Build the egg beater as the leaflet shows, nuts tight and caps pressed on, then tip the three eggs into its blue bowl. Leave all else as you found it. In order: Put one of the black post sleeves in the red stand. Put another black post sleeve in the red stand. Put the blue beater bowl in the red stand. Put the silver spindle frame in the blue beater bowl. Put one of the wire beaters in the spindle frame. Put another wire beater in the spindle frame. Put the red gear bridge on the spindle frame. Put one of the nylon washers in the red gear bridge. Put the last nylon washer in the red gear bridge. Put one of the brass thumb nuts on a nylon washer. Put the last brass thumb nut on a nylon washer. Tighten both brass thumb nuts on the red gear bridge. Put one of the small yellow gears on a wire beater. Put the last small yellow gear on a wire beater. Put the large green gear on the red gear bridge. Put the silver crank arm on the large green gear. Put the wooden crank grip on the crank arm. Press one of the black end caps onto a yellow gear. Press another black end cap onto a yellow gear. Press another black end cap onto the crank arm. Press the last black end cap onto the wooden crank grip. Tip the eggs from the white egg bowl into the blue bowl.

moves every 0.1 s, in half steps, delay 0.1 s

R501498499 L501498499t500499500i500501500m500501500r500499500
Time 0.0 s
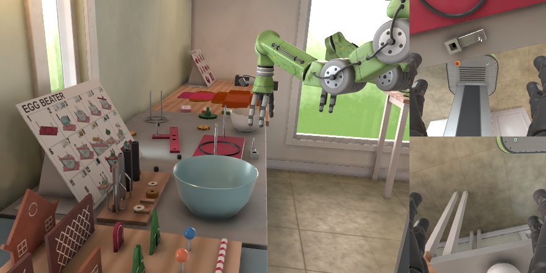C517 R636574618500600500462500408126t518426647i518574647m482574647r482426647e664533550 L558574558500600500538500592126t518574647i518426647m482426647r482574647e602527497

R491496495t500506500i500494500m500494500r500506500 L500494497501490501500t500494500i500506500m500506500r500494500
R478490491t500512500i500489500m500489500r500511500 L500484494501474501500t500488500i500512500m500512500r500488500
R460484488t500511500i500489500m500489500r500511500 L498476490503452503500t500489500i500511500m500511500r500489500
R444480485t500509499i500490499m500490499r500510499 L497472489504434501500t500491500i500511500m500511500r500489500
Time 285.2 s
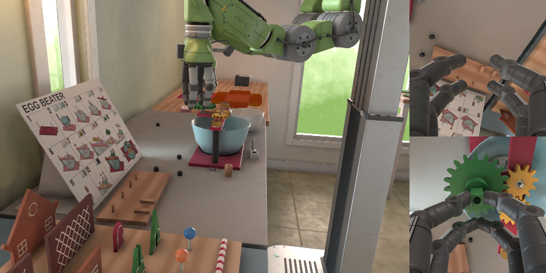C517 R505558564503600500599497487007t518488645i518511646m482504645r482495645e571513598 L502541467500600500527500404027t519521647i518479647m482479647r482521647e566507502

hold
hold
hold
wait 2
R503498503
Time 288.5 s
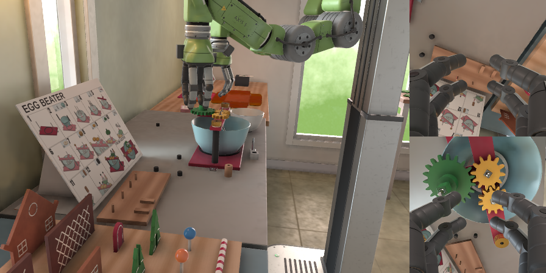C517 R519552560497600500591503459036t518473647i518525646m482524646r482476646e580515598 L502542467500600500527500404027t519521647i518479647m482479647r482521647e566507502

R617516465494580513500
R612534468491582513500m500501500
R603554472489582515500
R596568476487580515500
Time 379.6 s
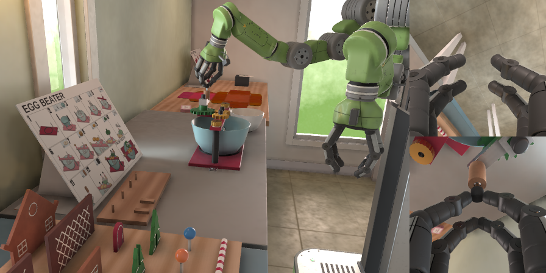C517 R507548587473591531420497441010t518487646i518513646m482506646r482495646e590522591 L587567433500600500584500446029t519522647i518478647m482478647r482522646e627529494

R501502501
hold
hold
hold
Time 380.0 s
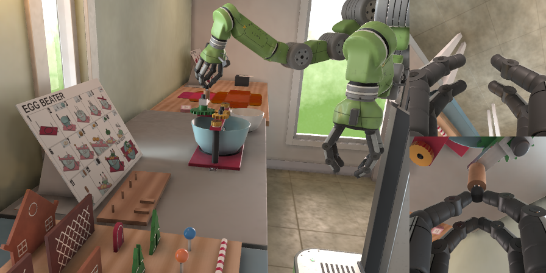C517 R506549587473591531420497441010t518487646i518513646m482506646r482495646e590522591 L587567433500600500584500446029t519522647i518478647m482478647r482522646e627529494

R503502503t500507498i499490497m500491496r500510496
R503504503t500499500i500499500m500499500r500501500
R503504503i500501500m500501500r500499500
Rt500499500i500501500m500501500r500499500
Rt500499499i500502499m500502499r500498499
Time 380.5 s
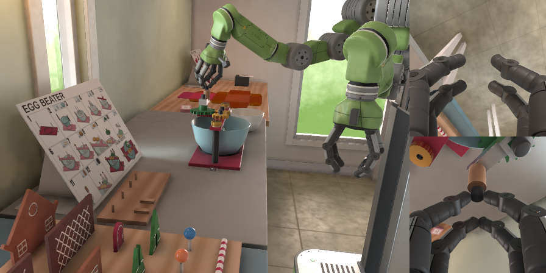C517 R506549587473591531420497441013t518485646i518514647m482507646r482494647e590523591 L587567433500600500584500446029t519522647i518478647m482478647r482522646e627529494

Rt500497499i500502499m500502499r500498499
Rt500493500i500506500m500510500r500490500
Rt500495501m500510501r500489501
Rt500499501i500503501
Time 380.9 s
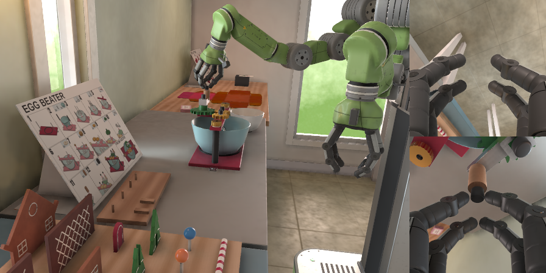C517 R506550587473591531420497441020t518482646i518517646m482511646r482490646e590523591 L587567433500600500584500446029t519522647i518478647m482478647r482522646e627529494

R504496501t500502500i500498500m500498500r500503500
R504484501t500505500i500495500m500496500r500505500
R503472503t500505500i500495500r500505500
R503474503t500505500i500495500m500496500r500505500
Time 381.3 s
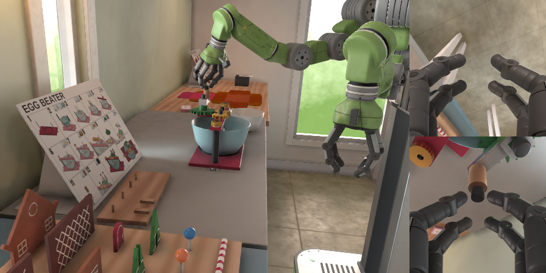C517 R507549587473591531420497441020t518482646i518518646m482515646r482486647e590522591 L587567433500600500584500446029t519522647i518478647m482478647r482522646e627529494

Rt500505500i500495500m500496500r500505500
Rt500505500i500495500m500496500r500505500
Rt500505500i500495500m500496500r500505500
R501502501t500505500i500495500m500496500r500505500
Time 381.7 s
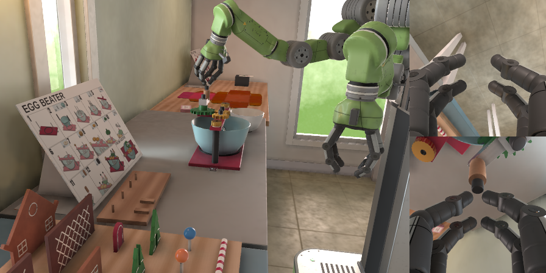C517 R507546587473591531420497441008t518488646i518512647m482511646r482491647e590521591 L587567433500600500584500446029t519522647i518478647m482478647r482522646e627529494

R501506501t500505500i500495500m500496500
R503508503t500505500i500495500m500495500
R504510501t500502499i500496498m500495498r500506498
R504516501499500499500t500505497i500491495m500491495r500511495
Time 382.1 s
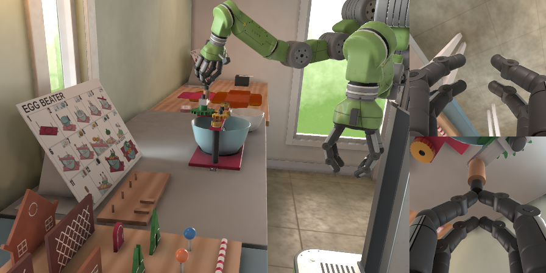C517 R506546587473591531420496441000t518493647i518509647m482508647r482494648e590521591 L587567433500600500584500446029t519522647i518478647m482478647r482522646e627529494

R503520500
R501522501m500492496
R503522500
Rt501505498
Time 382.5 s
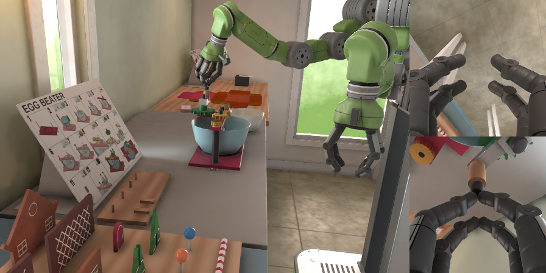C517 R507547587473592530420496441000t517493646i518508646m482507646r482496647e590521591 L587567433500600500584500446029t519522647i518478647m482478647r482522646e627529494

Rt501504499i500490497m500490496r500511495
Rt501505498i500489496m500489495r500512494
Rt501506498i500488495m500487494r500513493
Rt501507497i500487494m500486493r500514492
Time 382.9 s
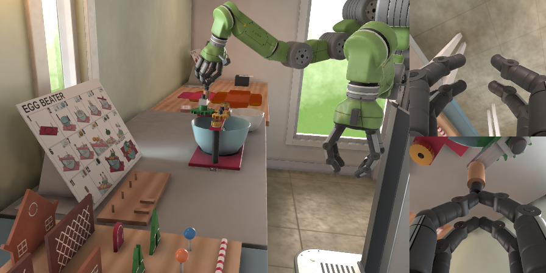C517 R507547587473592530420496441000t517495645i518507646m482507646r482496647e590521591 L587567433500600500584500446029t519522647i518478647m482478647r482522646e627529494

R503524503t501508497i500485494m500485493r500515492
R503528503t501509496i500484492m500484492r500517491
R504530501
R504532501
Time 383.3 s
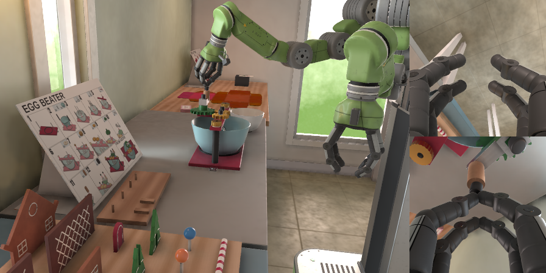C517 R506547587473592530420495441000t517495645i518507646m482507646r482496646e590522591 L587567433500600500584500446029t519522647i518478647m482478647r482522646e627529494

hold
hold
R501536501
R501538501
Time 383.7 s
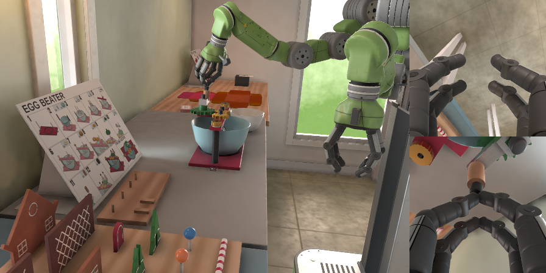C517 R507547587473592530420495441000t517495645i518508646m482507646r482496646e590522591 L588567433500600500584500446029t519522647i518478647m482478647r482522646e627529494

R504542501
hold
hold
hold
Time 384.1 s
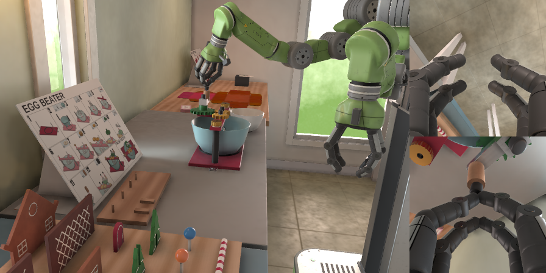C517 R507548587472591530420495441000t517496644i518508645m482507646r482496646e590522591 L588567433500600500584500446029t519522647i518478647m482478647r482522646e627529494

R501546501
R503550500
R503552500
R503554500
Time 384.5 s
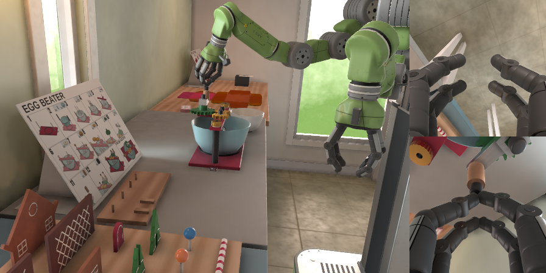C517 R506548587472591529420495441000t517495644i518508645m482507646r482496646e590522591 L588567433500600500584500446029t519522647i518478647m482478647r482522646e627529494

hold
hold
R501558501
R503562500
R503564500
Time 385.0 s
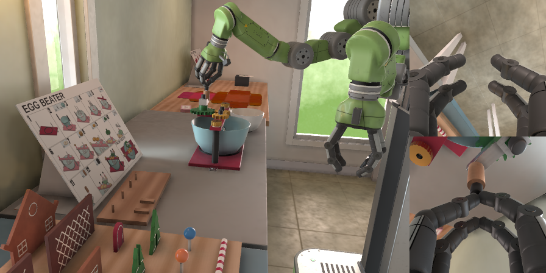C517 R507548587472591529420494441000t516496644i518508645m482507646r482496646e590522591 L588567433500600500584500446029t519522647i518478647m482478647r482522646e627529494

hold
hold
hold
R501540501t501505499i500485495m500486494r500514493
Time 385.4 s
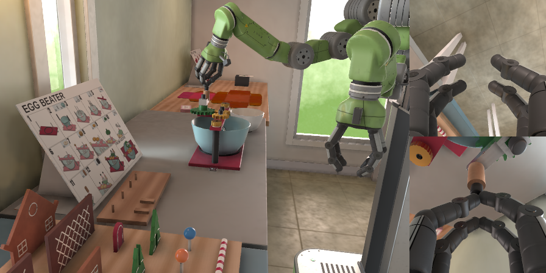C517 R507548587471591529420494441000t516496643i518509645m482507646r482496646e590522591 L588567433500600500584500446029t519522647i518478647m482478647r482522646e627529494

R501516501t501496501i500496498m500497497r500501497
R500498503t501487503i500508501m500509500r500488500
R502482504t501484503i500513502m500514501r500483501
R506472505t501484503i500513502r500486501
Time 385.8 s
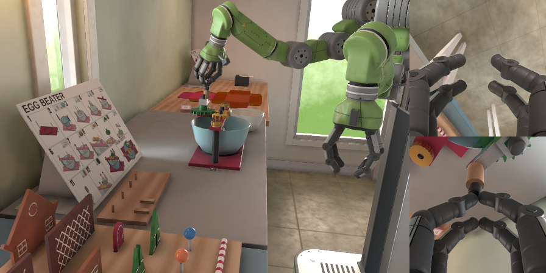C517 R506547587474592530420497441006t517489645i518511645m482511645r482491646e589521591 L587567433500600500584500446029t519522647i518478647m482478647r482522646e627529494

R509470505t501492501
R510482504t501498500i500503500m500503500
hold
hold
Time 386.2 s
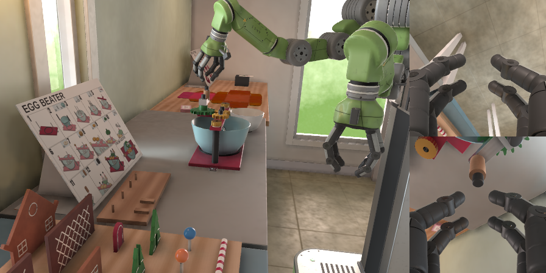C517 R507543587474592530420496441027t518478647i518521647m482521647r482480646e589519591 L587567433500600500584500446029t519522647i518478647m482478647r482522646e627529494

R499502501
Rt500501500i500499500m500499500r500501500
R500512503t500502500
R500522503
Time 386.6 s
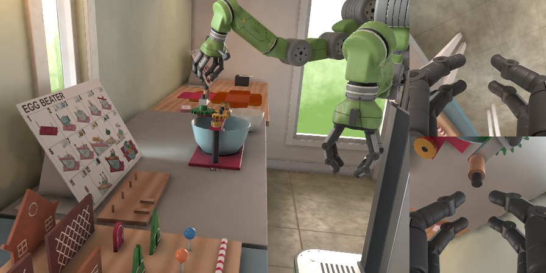C517 R506543587474592530420497441026t518479647i518521647m482521647r482480646e589519591 L587567433500600500584500446029t519522647i518478647m482478647r482522646e627529494

R501526501
R503522500
R503518500
R501512501
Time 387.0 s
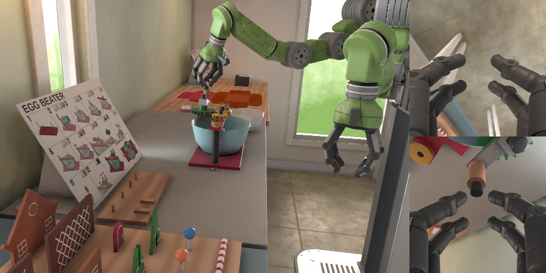C517 R506548587474592530420497441024t518480647i518520647m482520647r482480646e589521591 L587567433500600500584500446029t519522647i518478647m482478647r482522646e627529494

R501506501
hold
hold
hold
R506498503t500505500i500495500m500495500r500505500
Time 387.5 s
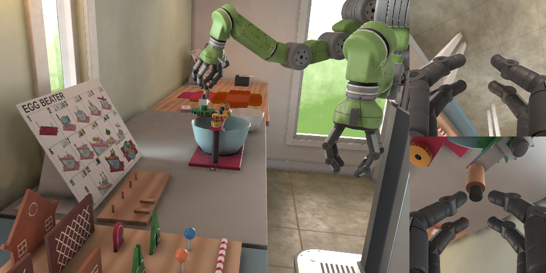C517 R506550587474592530420497441024t518480647i518520647m482520647r482480646e590522591 L587567433500600500584500446029t519522647i518478647m482478647r482522646e627529494

hold
R506498503t500505500i500495500m500495500r500505500
Rt500505500i500495500m500495500r500505500
Rt500505500i500495500m500495500r500505500
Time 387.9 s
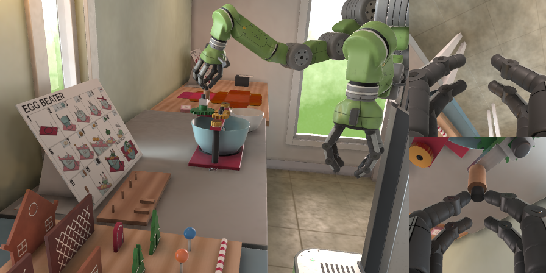C517 R506549587474592530420497441014t518485647i518516647m482515647r482485646e590523591 L587567433500600500584500446029t519522647i518478647m482478647r482522646e627529494

Rt500500499i500499500m500495500r500505500
Rm500495500r500505500
Rt500500499m500495500r500505500
Rm500495500r500505500
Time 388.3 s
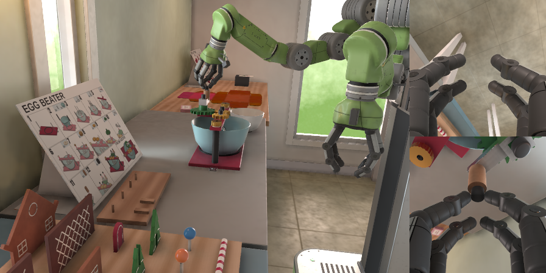C517 R506549587474592530420497441014t518485647i518515647m482509647r482491647e590523591 L587567433500600500584500446029t519522647i518478647m482478647r482522646e627529494

Rt500502499i500495498m500497499r500502499
Rt500504499i500493498m500496498r500504498
Rt500505499i500492498
Ri500493498m500496498r500504498
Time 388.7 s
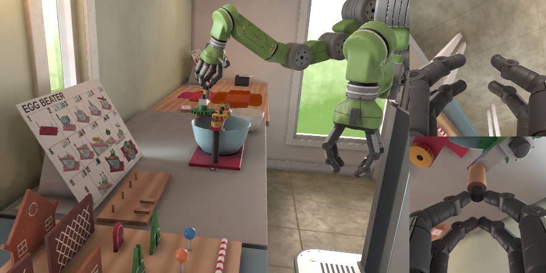C517 R506549587474592530420497441012t518486647i518514647m482506646r482493646e590523591 L587567433500600500584500446029t519522647i518478647m482478647r482522646e627529494

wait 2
R503496503
R503494503
R503492503
R503490503
hold
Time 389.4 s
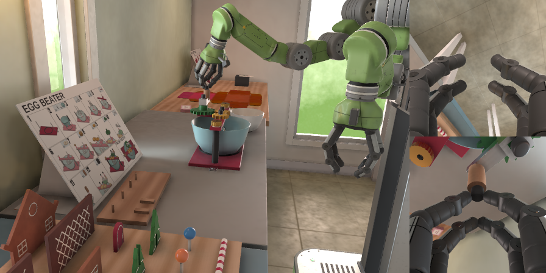C517 R506549587474592530420497441012t518486647i518514647m482506646r482493646e590522591 L587567433500600500584500446029t519522647i518478647m482478647r482522646e627529494

hold
hold
R503500503
R503504503
R503504503
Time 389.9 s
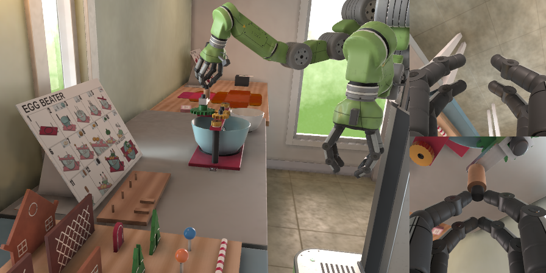C517 R506548587474592530420497441012t518486647i518514647m482506646r482493646e590522591 L587567433500600500584500446029t519522647i518478647m482478647r482522646e627529494

R503504503
hold
hold
hold
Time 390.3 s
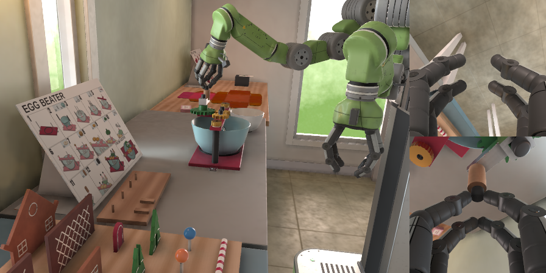C517 R506549587474592530420497441013t519486647i518515648m482507646r482493646e590522591 L587567433500600500584500446029t519522647i518478647m482478647r482522646e627529494

Rt500502499i500497499m500498499r500502499
Rt501500500i500500501m500499500r500501500
Rt500499500i500501500m500501500r500499500
Rt500498500i500502500m500502500r500498500
Rt500498500i500502500m500503500r500497500
Rt500497500i500503500m500503500r500497500
Rt500493500i500507499m500512500r500488500
Rt500495499i500505499
Ri500503499m500509500
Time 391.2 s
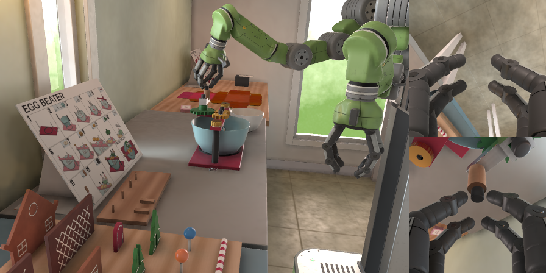C517 R506549587474592530420497441024t519480647i518520647m482514646r482485646e590523591 L587567433500600500584500446029t519522647i518478647m482478647r482522646e627529494

hold
Rt500501500
hold
R503490503
R503472503
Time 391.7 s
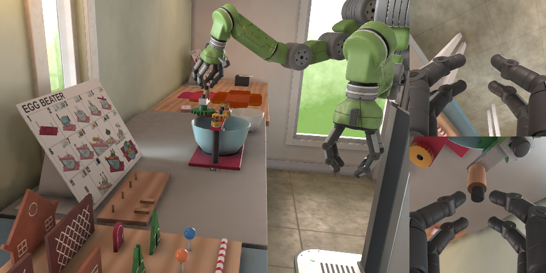C517 R506549587474592530420497441026t519479646i518521646m482521646r482480646e590523591 L587567433500600500584500446029t519522647i518478647m482478647r482522646e627529494

R506466511500496500500
R513472525497488497500
R525486550495474490500
R536494577492454485500
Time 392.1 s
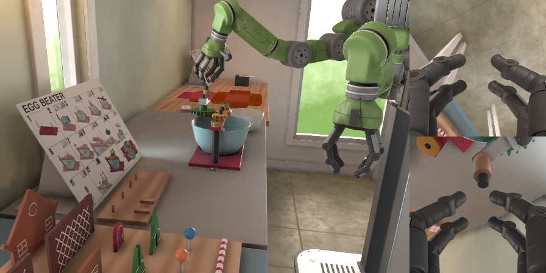C517 R508544590473592527423497436026t519479646i518522646m482521646r482480646e590521593 L587567433500600500584500446029t519522647i518478647m482478647r482522646e627529494

R541504593488438481500
R541516598485426481500
R538526593484422485500
R534536584482420490500
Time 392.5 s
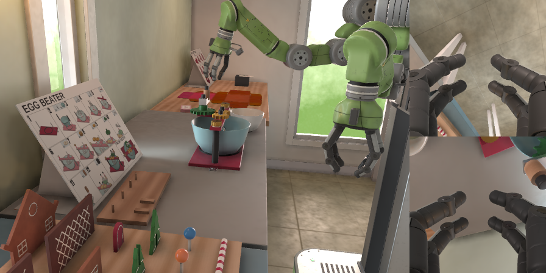C517 R516546608477597507460497408026t519479646i518522646m482521646r482480646e595524607 L587567433500600500584500446029t519522647i518478647m482478647r482522646e627529494

R533542575483420495500
R534548570480418501500
R535552566481420507500
R538556566479420511500
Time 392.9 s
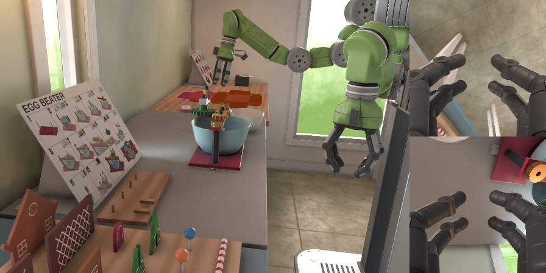C517 R522555623482597481516484403026t519479646i518522646m482521646r482480646e601528621 L587567433500600500584500446029t519522647i518478647m482478647r482522646e627529494

R539560564478422515500
R542564564477424523500
R546566563477428525500
R549568562478432528500
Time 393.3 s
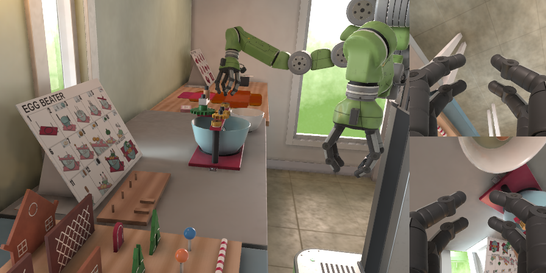C517 R530568635487589457567476430026t519479646i518522646m482521646r482480646e607532632 L587567433500600500584500446029t519522647i518478647m482478647r482522646e627529494

R544562556482444527500
R536550540487462521500
R524530524492478512500
R512512511
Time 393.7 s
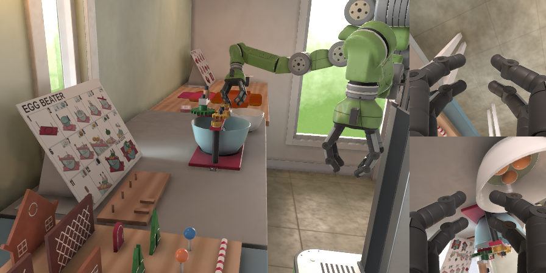C517 R539579645490581442590482460026t519479646i518522646m482521646r482480646e610534640 L587567433500600500584500446029t519522647i518478647m482478647r482522646e627529494

hold
hold
hold
hold
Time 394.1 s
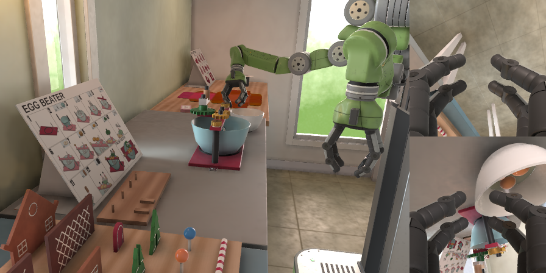C517 R539580646491581442591483462026t519479646i518522646m482521646r482480646e610534641 L587567433500600500584500446029t519522647i518478647m482478647r482522646e627529494

hold
R501498499
hold
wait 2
R500508497e500490497 Le500502500
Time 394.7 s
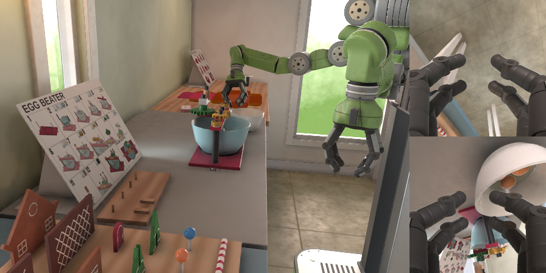C517 R539580645491581442591483462026t519479646i518522646m482521646r482480646e610534641 L587567433500600500584500446029t519522647i518478647m482478647r482522646e627529494

R500518492
R500530482
R499538475
R497534476i500499500
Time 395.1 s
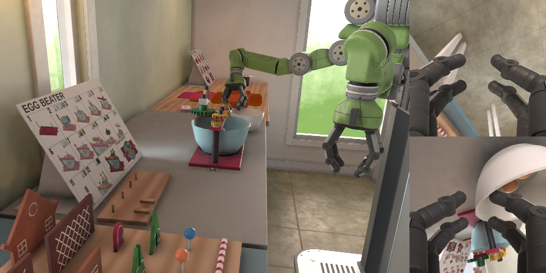C517 R539585643491581442591483462026t519479646i518522647m482521646r482480646e610534640 L587567433500600500584500446029t519522647i518478647m482478647r482522646e627529494

R499526480e504524490
R501516487e504524493
R501508493
hold
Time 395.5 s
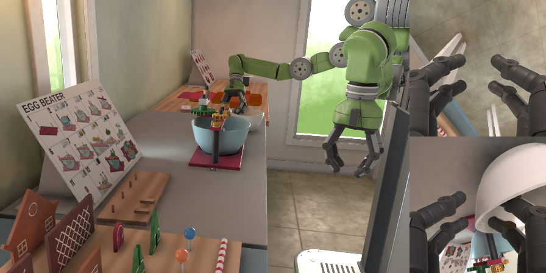C517 R538590639491581442591483462025t519479646i518521646m482521646r482480646e611538638 L587567433500600500584500446029t519522647i518478647m482478647r482522646e627530494

hold
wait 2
Rt500504500i500495500m500495500r500504500
hold
Rt500504500i500495500r500504500
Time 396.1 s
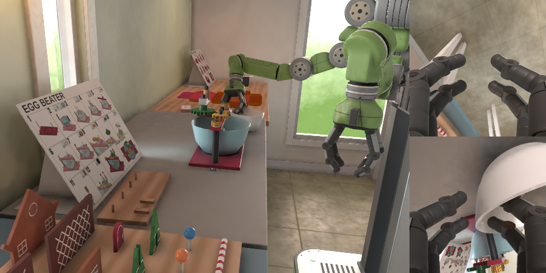C517 R538590639491581442591483462021t519481646i518519647m482519646r482481646e611539638 L587567433500600500584500446029t519522647i518478647m482478647r482522646e627529494

Rt500504500i500495500m500495500r500504500
Rt500504500i500495500m500495500r500504500
Rt500504500i500495500m500495500r500504500
Rt500504500i500501500m500495500r500504500
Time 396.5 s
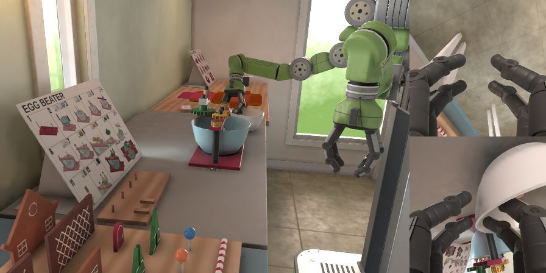C517 R538590639491581442591483462012t519487646i518514647m482513647r482486646e611539638 L587567433500600500584500446029t519522647i518478647m482478647r482522646e627529494

Rt500504500i500501499m500495500r500504500
Rt500504500m500495500r500504500
Rt500504500m500500499r500504500
Rt500504500m500500499r500504500
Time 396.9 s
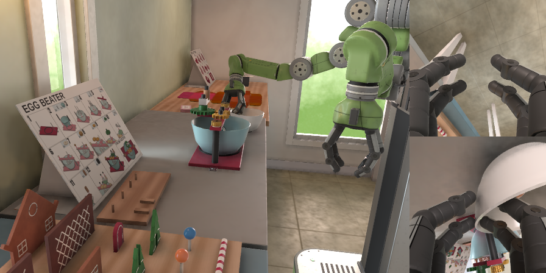C517 R538590639491581442591483462008t519492646i518515646m482510647r482490646e611539638 L587567433500600500584500446029t519522647i518478647m482478647r482522646e627529494

Rt500504500r500505500
R501490501t500502499i500496499m500495498r500504498
R503474500t500509495i500483493m500481492r500516492
R503458500t500519488i500469483m500468481r500529481
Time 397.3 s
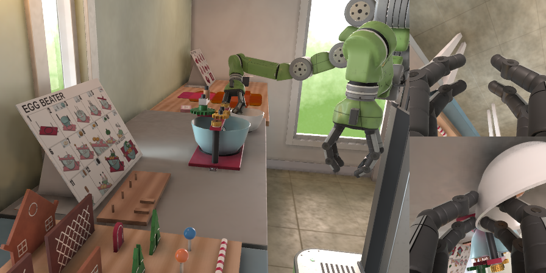C517 R538589639491581442591483462003t519495646i518514646m482510646r482493646e611539638 L587567433500600500584500446029t519522647i518478647m482478647r482522646e627529494

R501448501t500525483i500463476m500460472r500537472
R503444497500502500500
R508450488499508499500m500460471r500534475
R516452476498518496500t499523485i500463475m500459470r500532476
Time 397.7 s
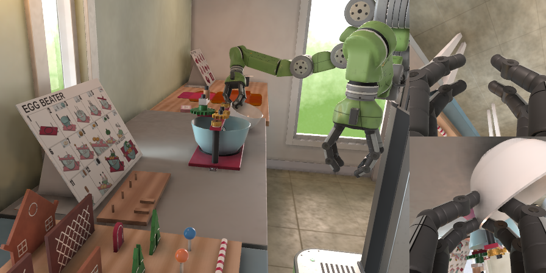C517 R538580639490581442591484461000t519498644i518512646m482510647r482497644e611536637 L587567433500600500584500446029t519522647i518478647m482478647r482522646e627529494

R521448465500530494500t499522485
R525444458501540493500
R526446453502546491500
R524452452502548491500
